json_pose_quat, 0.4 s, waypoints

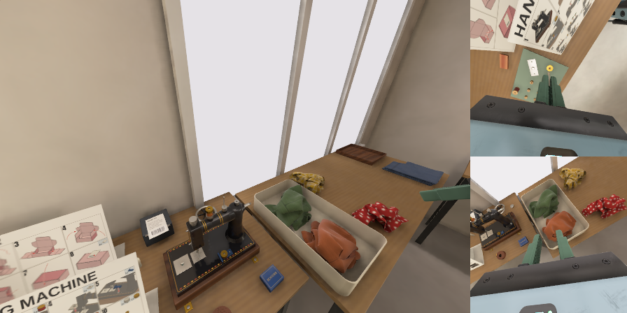R 376 -409 1250, 66 17 -73, 24 -97 -1, 30. L 71 614 1085, -1 -1 -100, -72 -69 1, 4. Base. Camera 116 1 1464, 89 2 -45, 2 -100 0
{"right": {"position": [0.376, -0.409, 1.250], "rotation": [0.049, -0.924, -0.112, -0.363], "gripper": 0.030}, "left": {"position": [0.071, 0.614, 1.085], "rotation": [0.007, 0.920, -0.392, -0.001], "gripper": 0.004}, "base": [0.000, 0.000, 0.000]}

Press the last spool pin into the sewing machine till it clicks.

{"right": {"position": [0.376, -0.409, 1.249], "rotation": [0.050, -0.924, -0.112, -0.363]}, "left": {"position": [0.141, 0.494, 1.135], "rotation": [0.016, 0.859, -0.512, 0.005], "gripper": 0.000}}
